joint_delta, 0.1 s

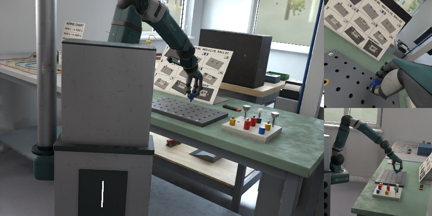R joints 43 6 116 20 9, 445 -337 933, 7 6 -100, 63 -78 0, 14, tips 15 33 124, 22 61 125, 4 62 125. Torso joints 480. Base. Camera -976 -55 1272, 96 -10 -28, -8 -99 9

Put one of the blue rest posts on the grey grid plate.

R436522490488508486t502516495i499490497m500496498 B500500500
